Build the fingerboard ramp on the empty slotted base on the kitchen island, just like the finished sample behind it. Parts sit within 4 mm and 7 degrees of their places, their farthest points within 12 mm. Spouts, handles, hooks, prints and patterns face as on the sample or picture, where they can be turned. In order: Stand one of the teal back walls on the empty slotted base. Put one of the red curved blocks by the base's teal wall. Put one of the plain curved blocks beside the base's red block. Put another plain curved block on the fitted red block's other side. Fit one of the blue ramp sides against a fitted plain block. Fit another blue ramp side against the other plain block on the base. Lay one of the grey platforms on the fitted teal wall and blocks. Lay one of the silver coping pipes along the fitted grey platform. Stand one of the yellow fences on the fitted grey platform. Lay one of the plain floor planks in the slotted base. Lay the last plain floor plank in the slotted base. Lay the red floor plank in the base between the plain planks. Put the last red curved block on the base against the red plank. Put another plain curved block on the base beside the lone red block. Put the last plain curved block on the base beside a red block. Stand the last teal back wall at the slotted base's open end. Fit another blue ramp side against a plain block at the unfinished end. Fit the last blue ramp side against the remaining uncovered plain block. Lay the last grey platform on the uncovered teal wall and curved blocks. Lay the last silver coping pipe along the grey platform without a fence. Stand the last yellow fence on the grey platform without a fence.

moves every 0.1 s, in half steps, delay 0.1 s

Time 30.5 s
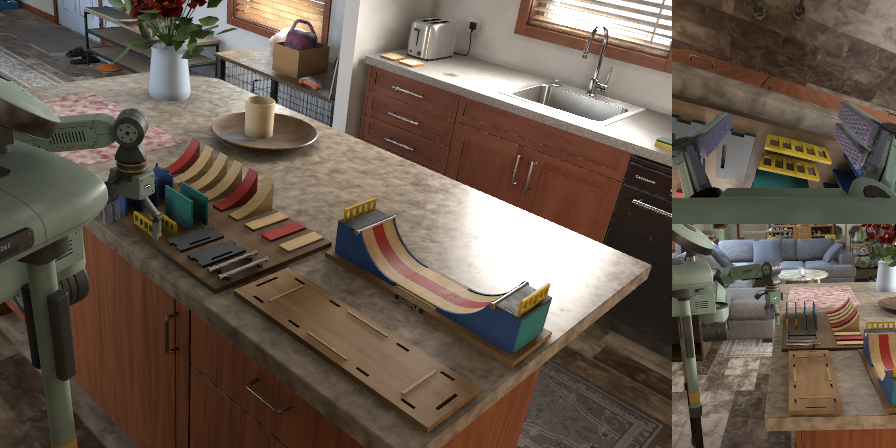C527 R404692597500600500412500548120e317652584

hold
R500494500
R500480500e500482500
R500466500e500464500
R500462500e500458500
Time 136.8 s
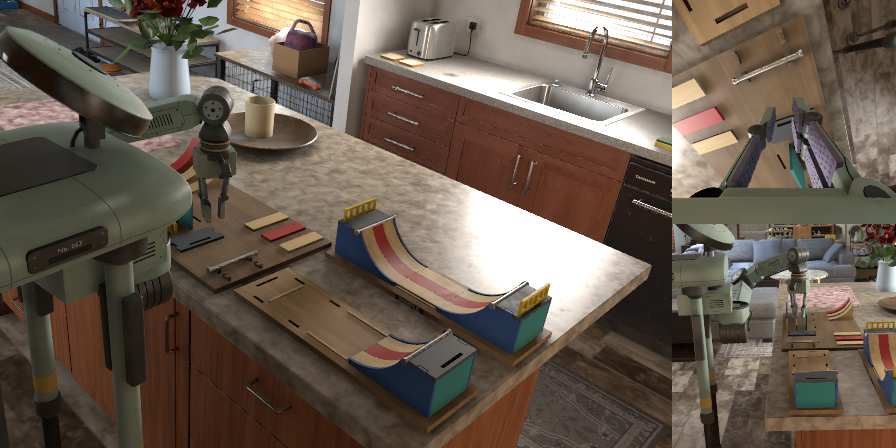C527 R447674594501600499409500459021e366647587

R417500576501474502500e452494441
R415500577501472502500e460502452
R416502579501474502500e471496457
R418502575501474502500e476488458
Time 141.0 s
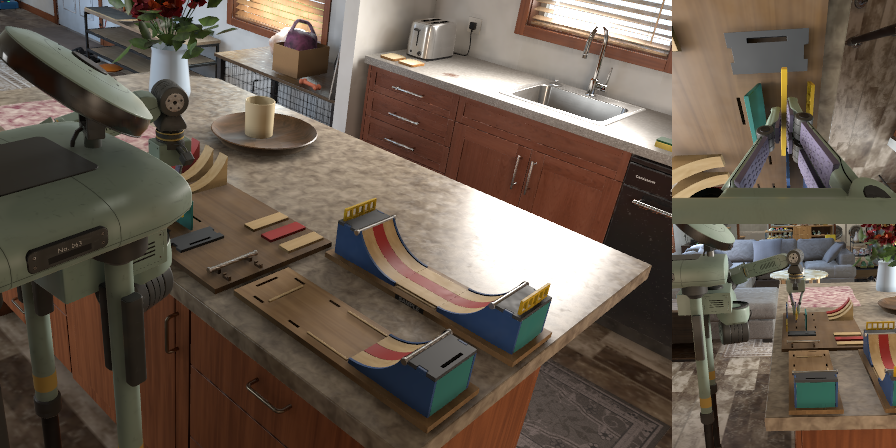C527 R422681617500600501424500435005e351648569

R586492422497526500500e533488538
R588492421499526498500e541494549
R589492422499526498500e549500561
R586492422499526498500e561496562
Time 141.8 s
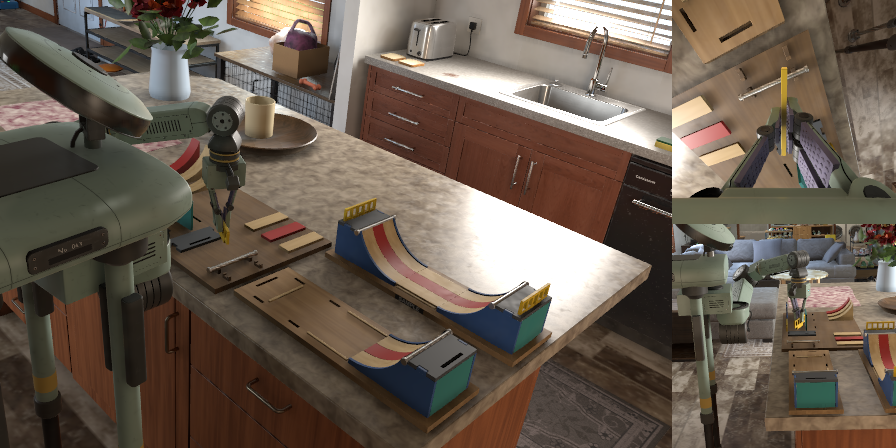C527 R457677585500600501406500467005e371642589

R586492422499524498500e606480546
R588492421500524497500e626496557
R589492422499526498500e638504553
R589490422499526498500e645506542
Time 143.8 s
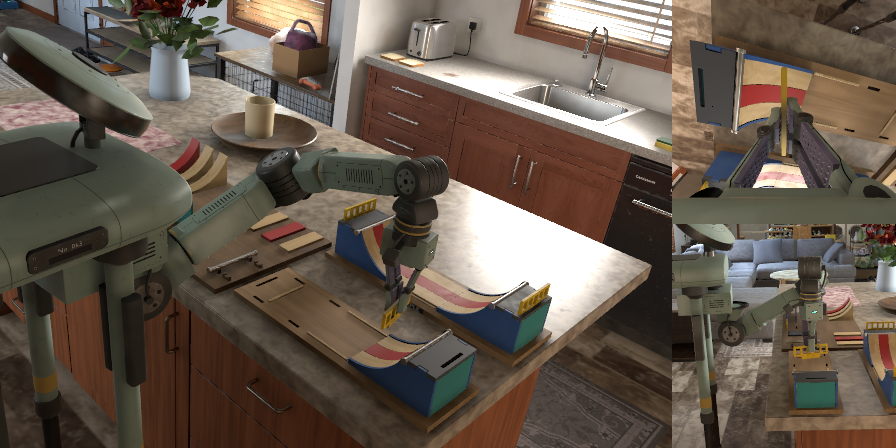C527 R545668505499600500415499553005e490639564

R586492427499524496500
R574498438500520497500
R559504449500516497500
R537518473500510497500
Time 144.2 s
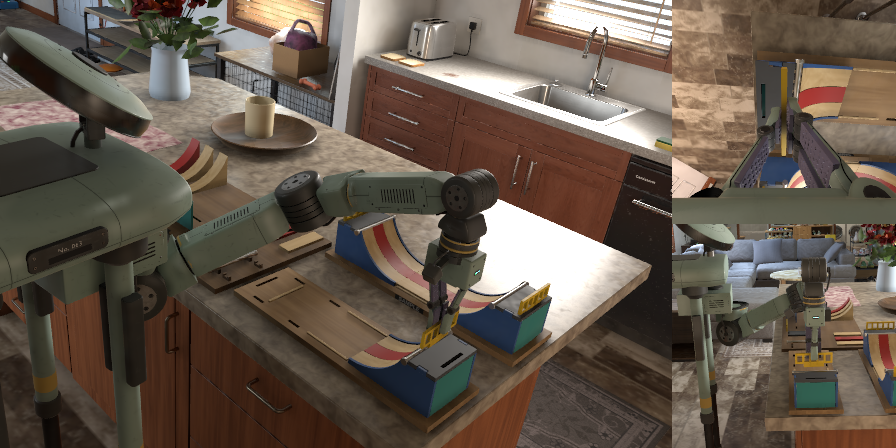C527 R563666487499600500426499568005e500640541

R520526490
R508520501
R502508503
hold
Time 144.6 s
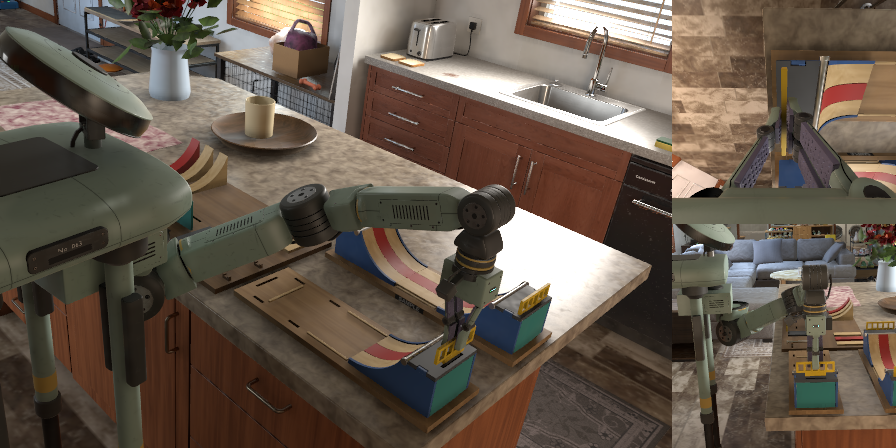C527 R568670483500600500430500571005e502643535

hold
R501506502498502501500
R502512503497502502500
R501516502
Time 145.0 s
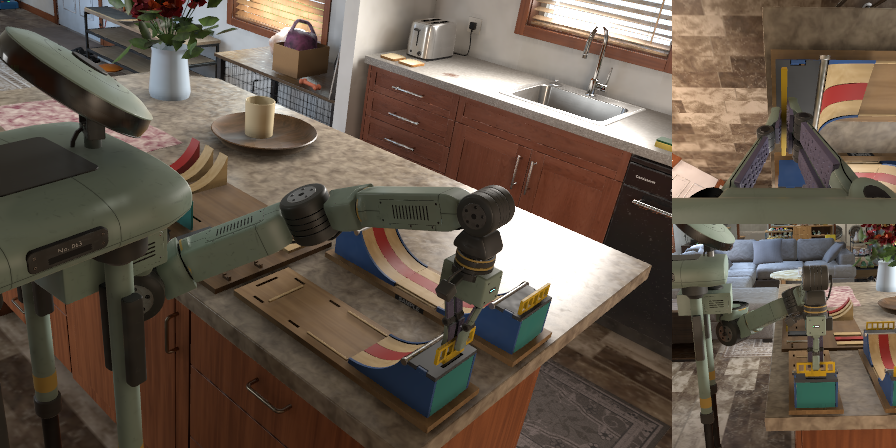C527 R568671484500600500430500571005e502643535

R500514500
R500510500
hold
hold
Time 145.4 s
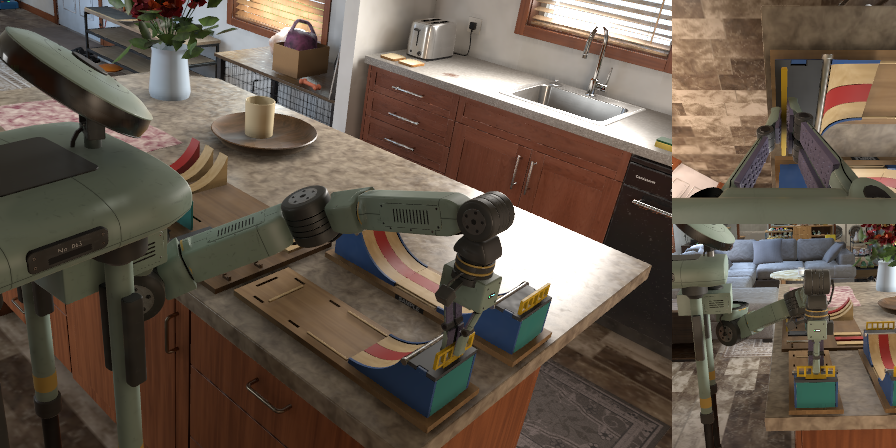C527 R568674484499600499430500572005e503644537

hold
R500508500
R500518500
R500524500
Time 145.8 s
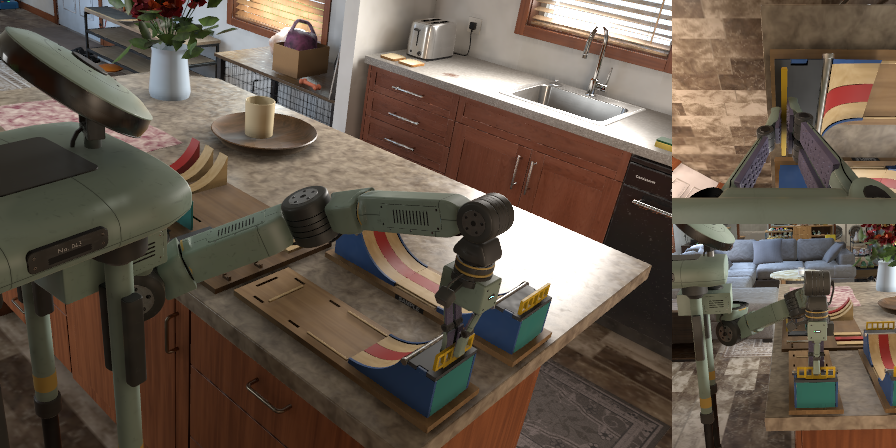C527 R568675484499600499430500572005e503645537

R500526500
R502526499
hold
R503520500
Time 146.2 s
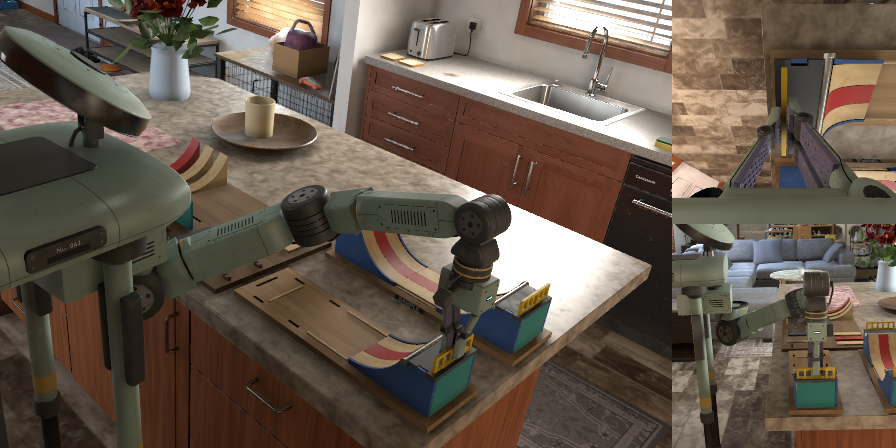C527 R568675484500600498430501572005e503645538

R503514500
R503508500
R502502499501500502511
hold
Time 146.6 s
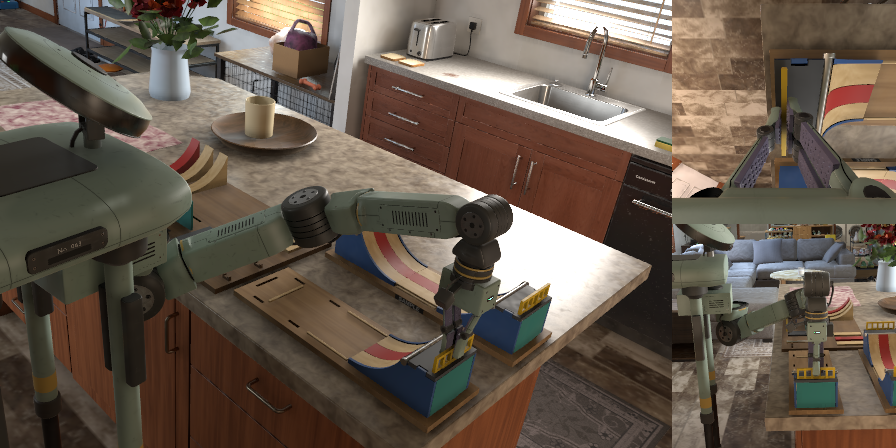C527 R568675484499600499430500572005e503645538

hold
hold
hold
hold
R500484500
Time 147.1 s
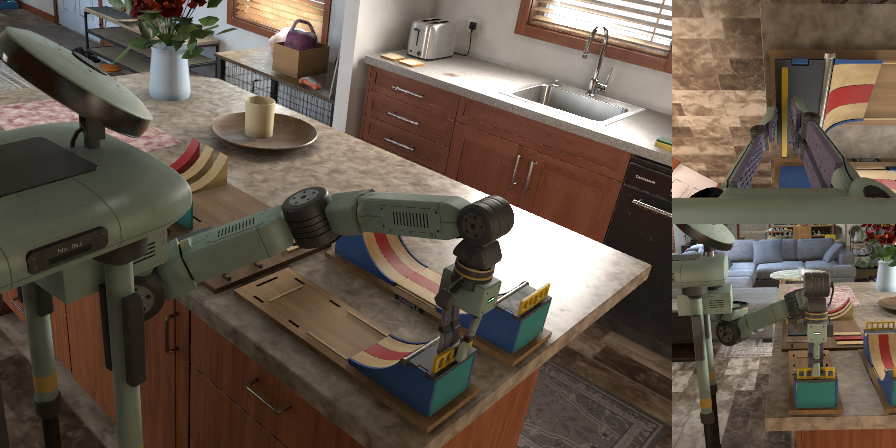C527 R568675484499600499430500572017e503645537

R498468501
R498448504
R494444509499500498532
R486460528
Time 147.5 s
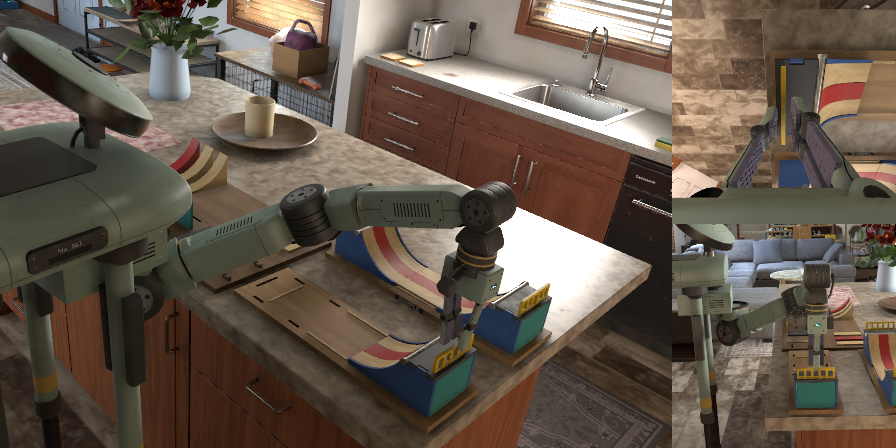C527 R568668484499600499430500572017e502643534

R473484552
R462508577
R455518590
R449522599501498502500
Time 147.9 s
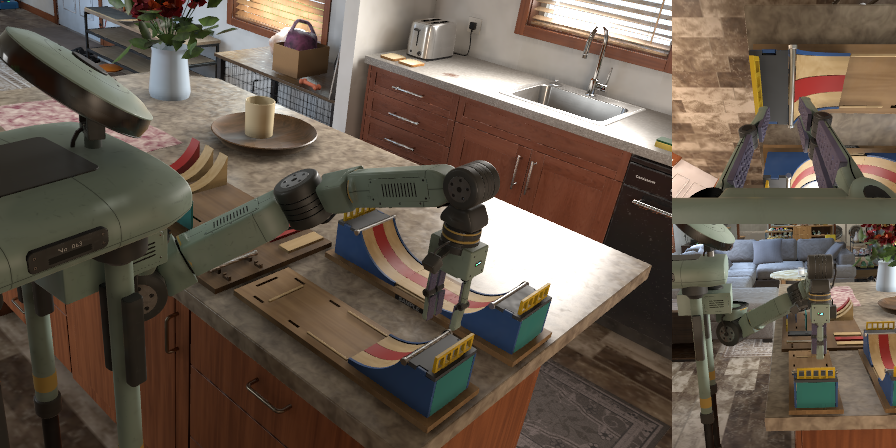C527 R562665496500600499430501572041e498640545

R449524599
R449524599
R447524601
R449522599
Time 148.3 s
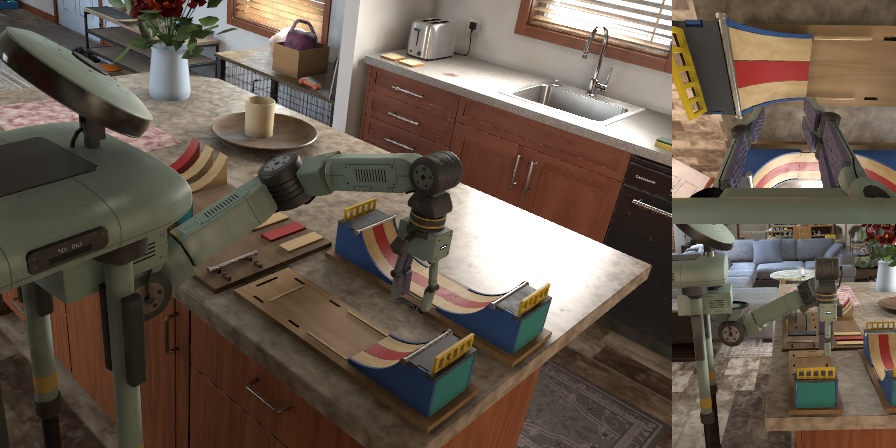C527 R552670516500600499430501571049e489642569

R448524602
R448524602
R449522599
R449522599
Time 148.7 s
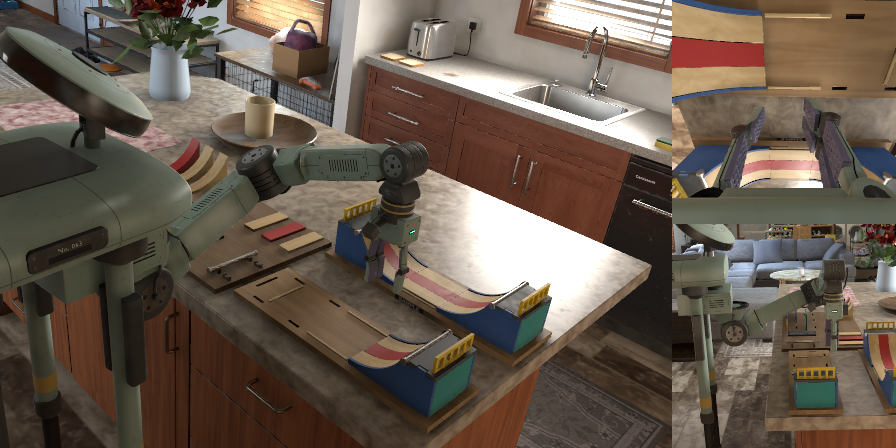C527 R541674537500600499430501571049e476646587

R451522598501500502500e418506557
R449524599e409494549
R447522601e411502545
R449522599
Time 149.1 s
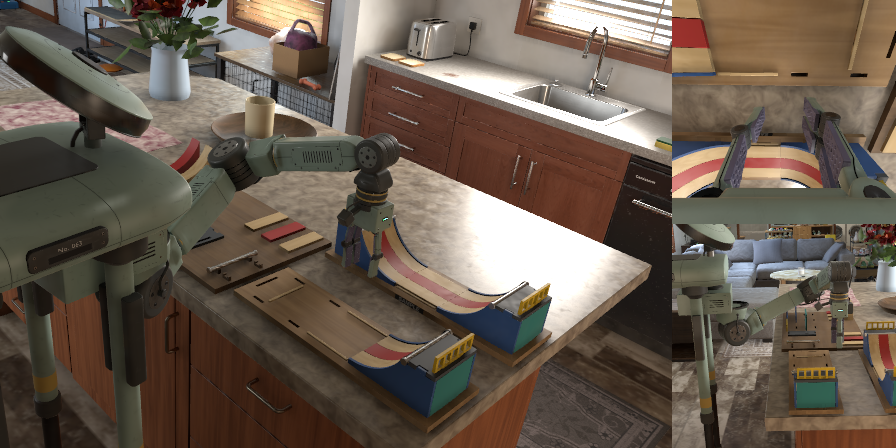C527 R532678555500600499430501571049e459648600

R451522598e416512534
R449524599e409498525
R447522601e414504521
R449520599e423514520
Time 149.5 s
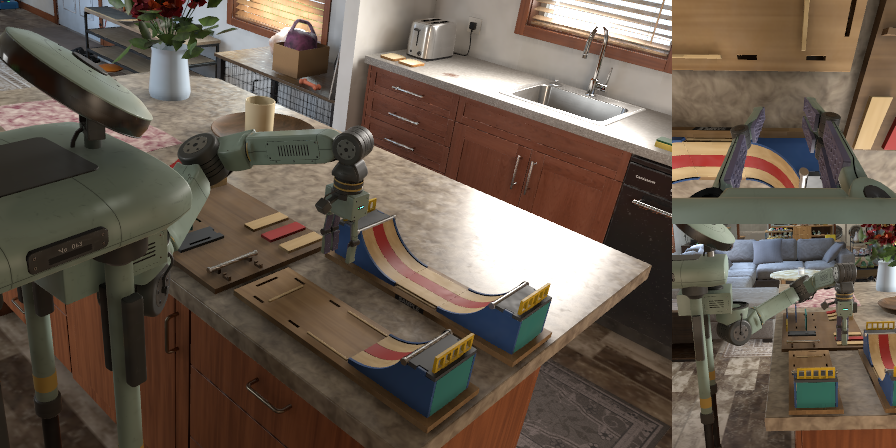C527 R522683576500600499430500571049e442650607

R449522599e421500511
R448522602503500500500e422498505
R449520599e432510505
R454520593
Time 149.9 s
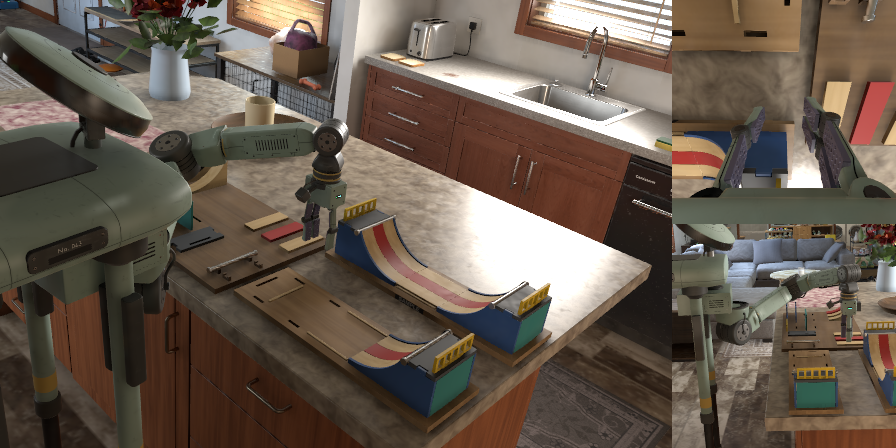C527 R510688599500600500430500571049e425651610

R459520582500500500500
R467516564
R480508540
R490502520
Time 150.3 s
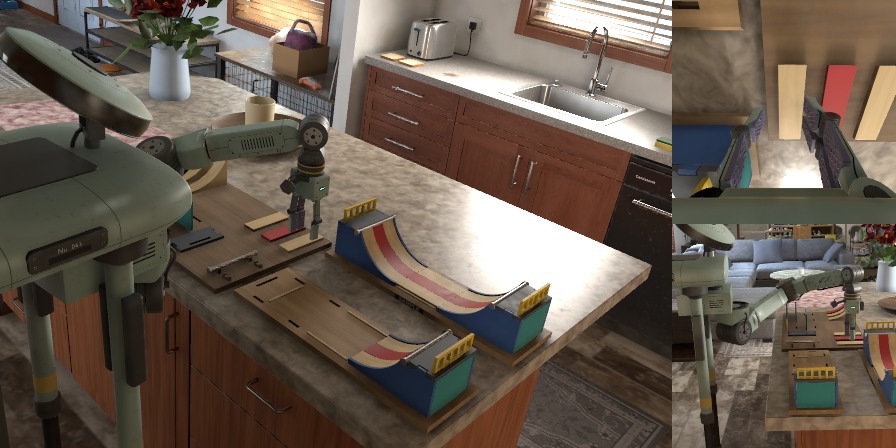C527 R502692615500600499430501571049e415656611

hold
R500500500
hold
R502502499
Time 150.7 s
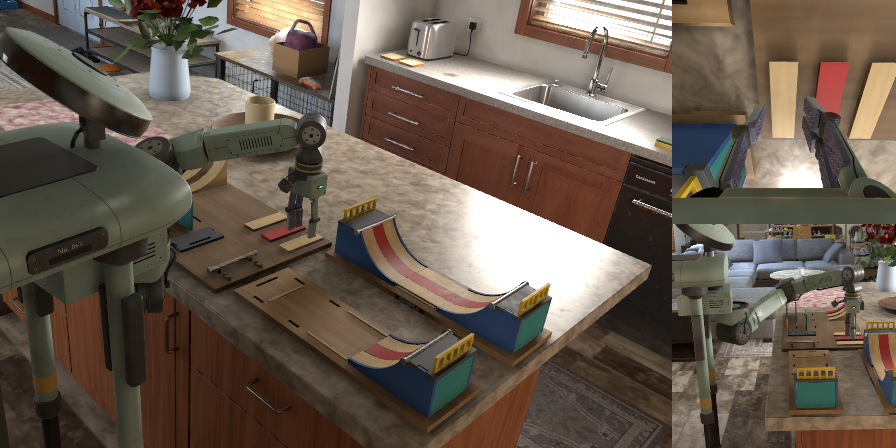C527 R501692616500600500430500571049e414656611

R500512497e491484494
R499524498e487478492
R497530500e486490495
R500528500
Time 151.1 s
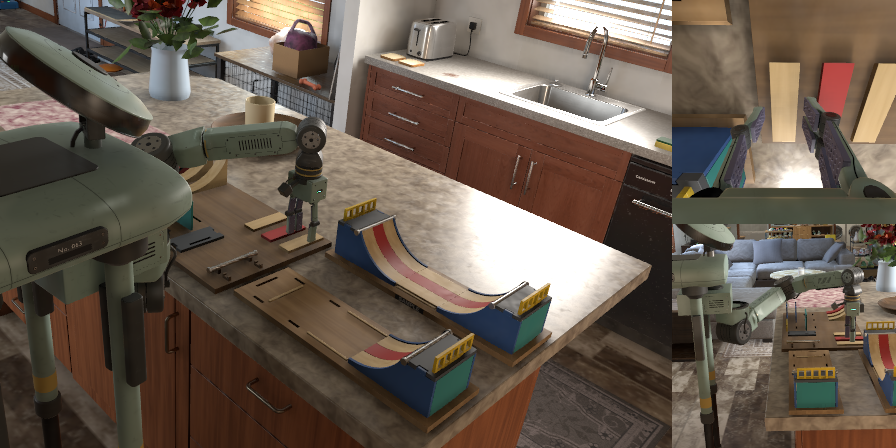C527 R501694616500600500430500571049e413654610

R500518500
R500508500
hold
R500500500500500500460
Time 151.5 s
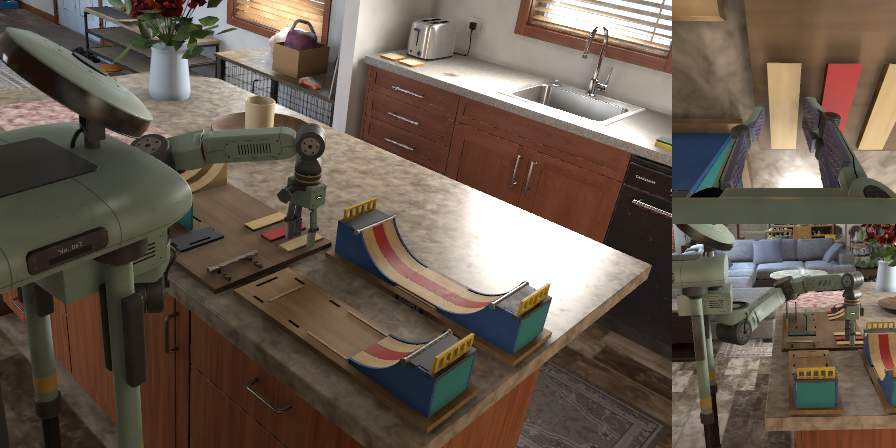C527 R501698616500600500430500571049e412655611

R500500500500500500460
R500498500500500500460
R500500500500500500460
R500500500500500500463
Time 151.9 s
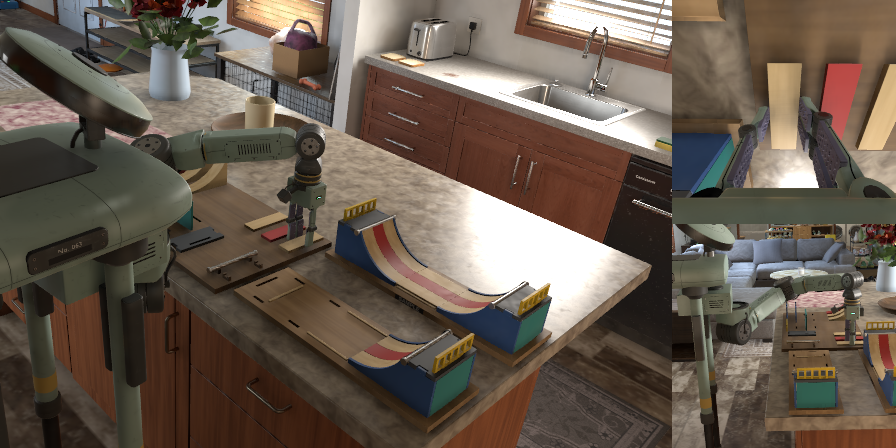C527 R501698616500600500430500571036e412655611

hold
hold
hold
hold
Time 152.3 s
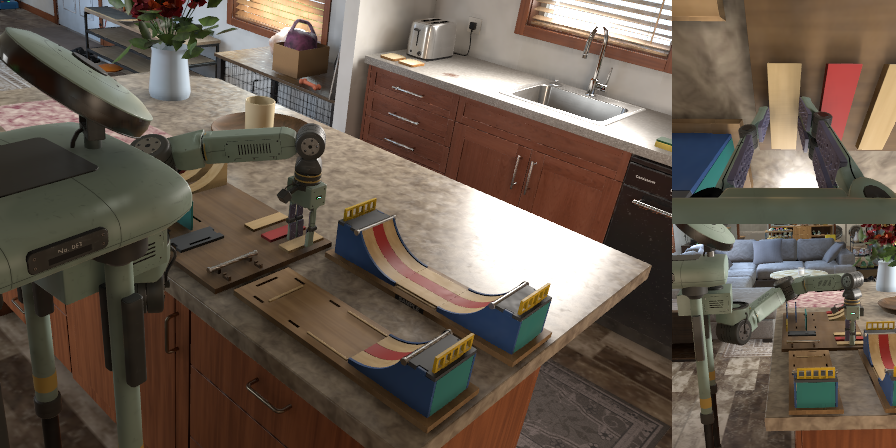C527 R501698616500600500430500571036e412655611

hold
R502486496500498500500
R502474489500494500500
R502472472500486500500
R503482453500478500500
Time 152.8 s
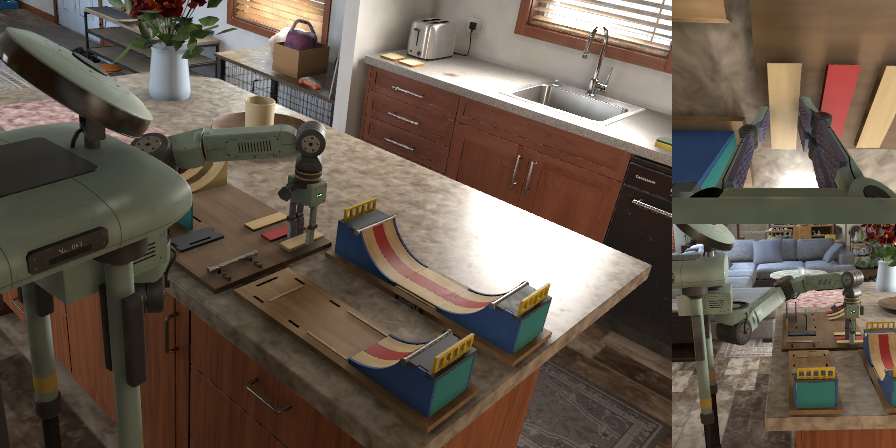C527 R501696615500600500428500570036e413654610

R506490436500470500500
R506496424500464500500
R509500417500460500500
R509500417498458501500
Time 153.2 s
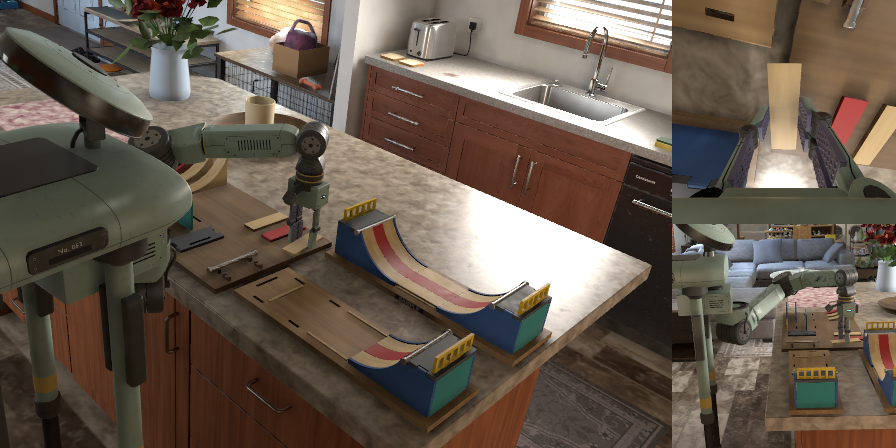C527 R502693603500600500416500554036e413649608

R510500419497460500500e519492499
R510498419499458498500e526498501
R514500421499460498500e533498501
R518500423498460501500e543500501
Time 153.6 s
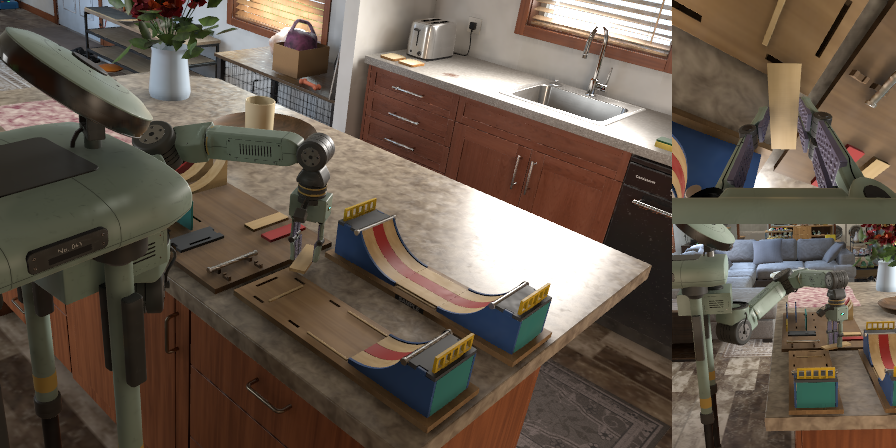C527 R504693586500600500404500527036e417646607

R522500425498460501500e551504502
R527500428500460500500e558508502
R531498428499458498500e560496493
R536498427499458498500e563496491
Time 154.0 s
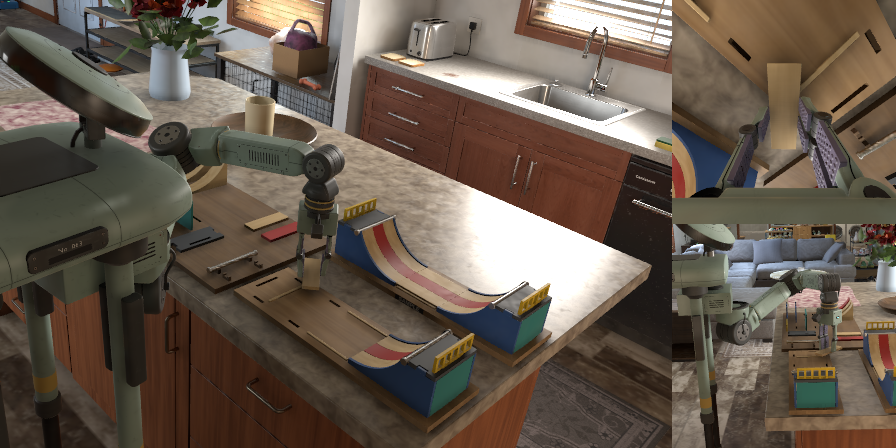C527 R508693570500600500400500499036e427646607

R540498429500458500500e571498488
R542500432500460500500e578508488
R546500434499460498500e580510484
R548500433499460498500e575498477
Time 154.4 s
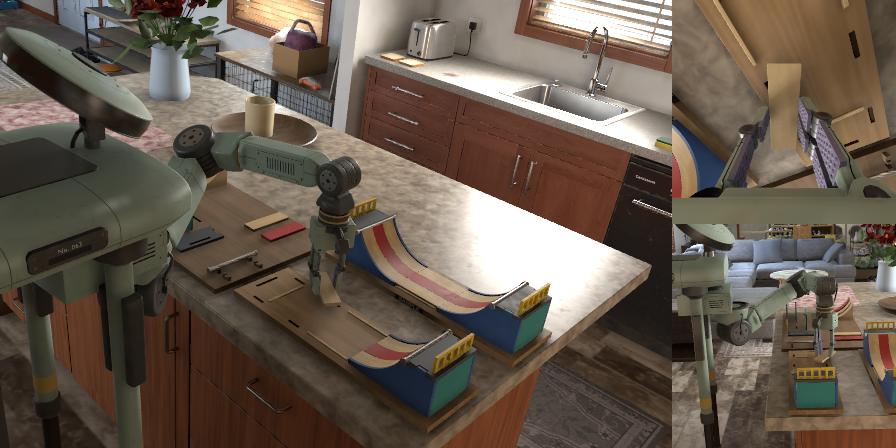C527 R516693555499600500405500470036e442645605

R549500435499460498500e577504473
R549498435500460500500e576502469
R545502440500462500500e564496466
R540502446500466497500e556500469
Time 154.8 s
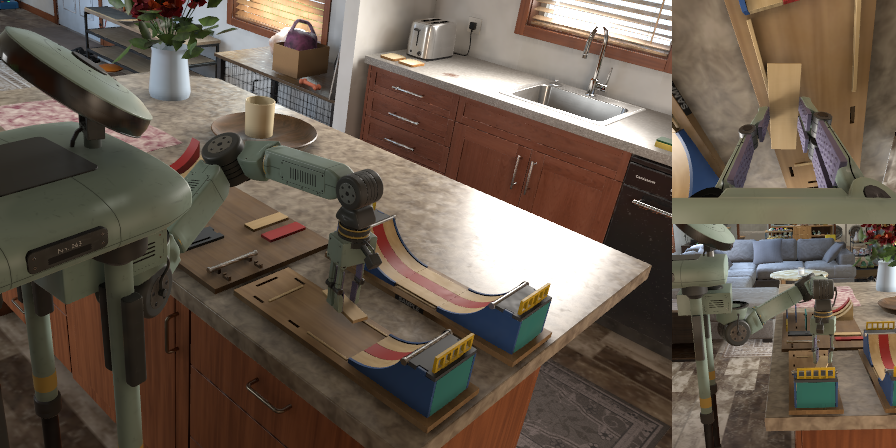C527 R524693543500600500415500447036e458646599

R527510463500478497500e543518484
R516514478499488498500e528522494
R507512492500494500500e512514499
hold
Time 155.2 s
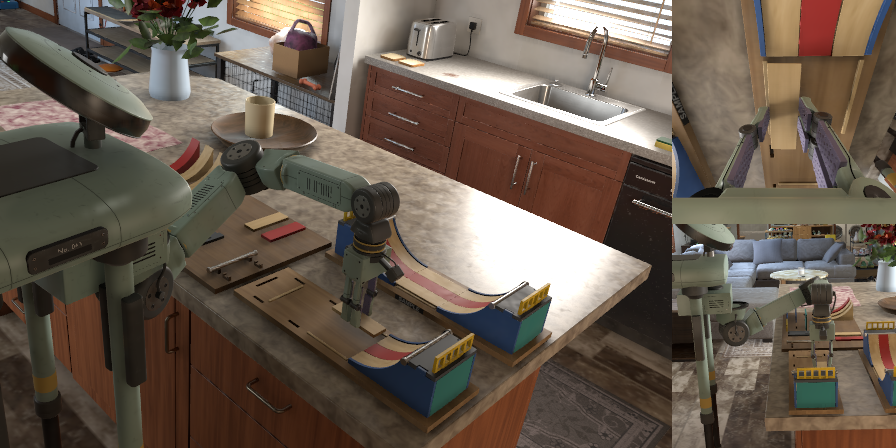C527 R532695533500600500428500431036e467648595

hold
hold
R499506498
R499512498
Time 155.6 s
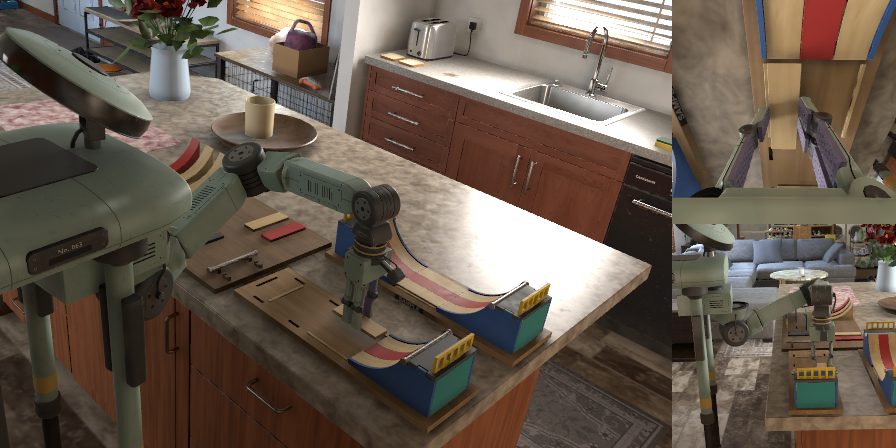C527 R532695533500600500429500430036e468648595

R499516498
R500514500498500501500
R503508500
R506504501
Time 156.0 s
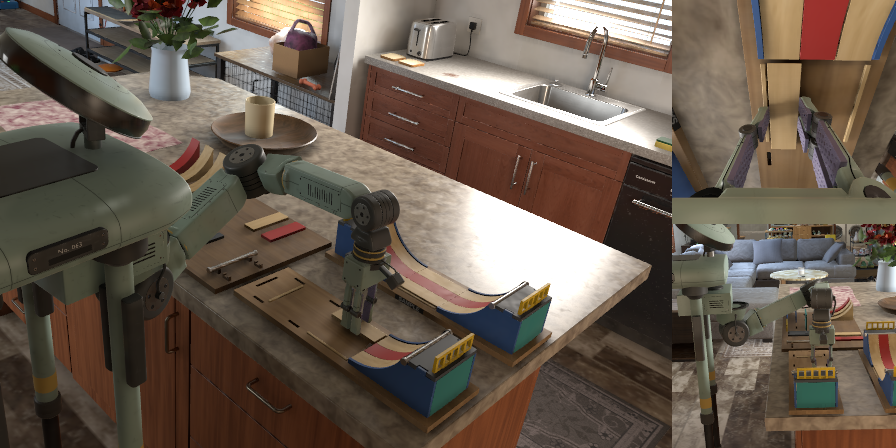C527 R532698533500600500429500430036e468650595

hold
R504500499
hold
R503500500500500500510
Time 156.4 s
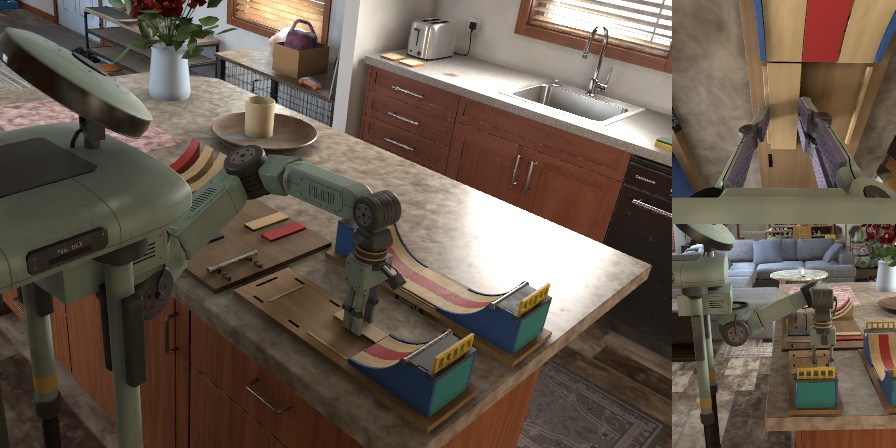C527 R533698533500600500429500430036e468650595

R501500502500500500507
hold
hold
hold
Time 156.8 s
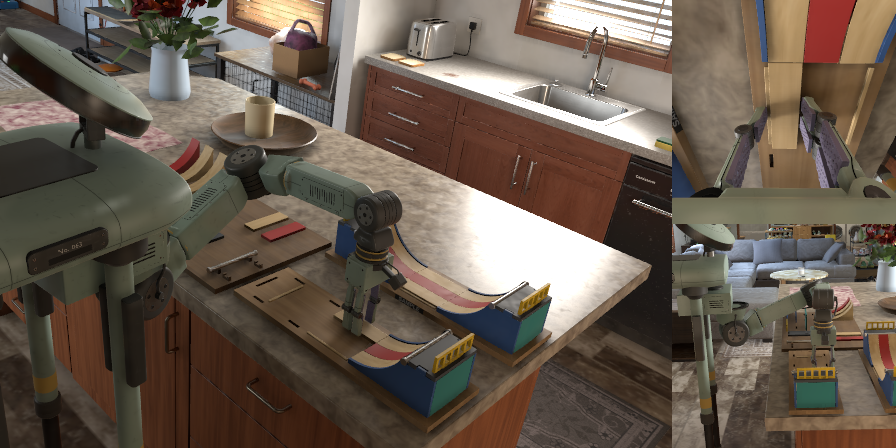C527 R533698533500600500429499430043e469650595

hold
R498486501
R495474506500502500506
R488472524500510500500
R478482544500520500500
R465492568500528500500
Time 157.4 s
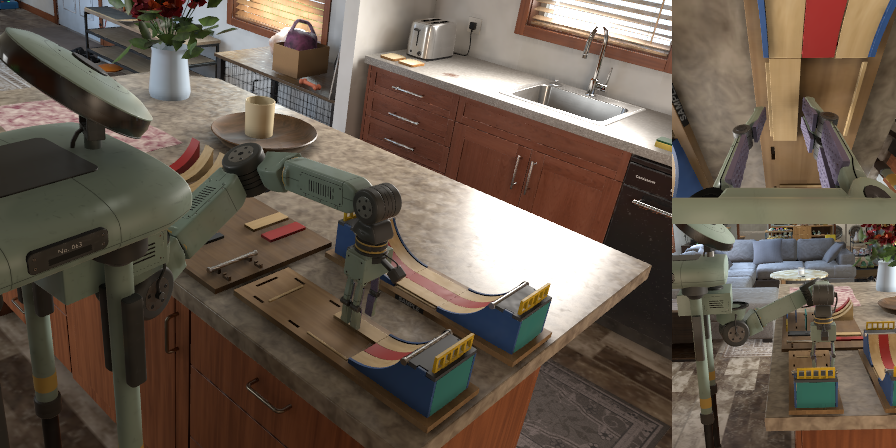C527 R532694535500600500427500432049e467649595

R455496585500536500500
R451498593500538500500
R449500597500540500500e415516540
R450500594501540502500e411502531
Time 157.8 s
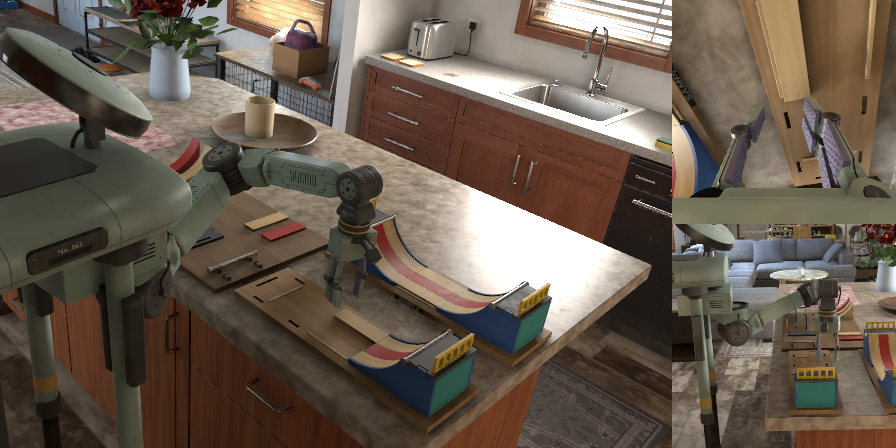C527 R524693551500600500413500451049e454654604

R449498597501542502500e412504525
R450500594501542502500e411500518
R451500595500540500500e412500512
R451498593500540500500e414490504
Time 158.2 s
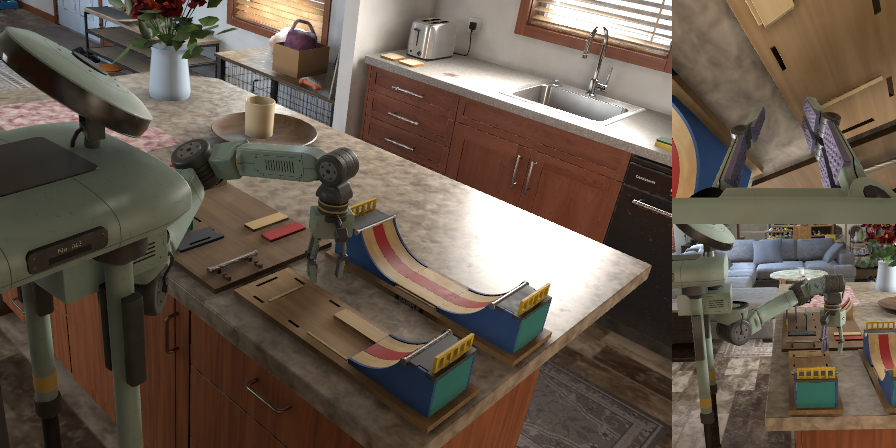C527 R513693571500600500402500479049e435655610

R449498597501540502500e421500504
R451498595503540500500e427498499
R453500594501540502500e430498496
R451498595500542500500e436502494
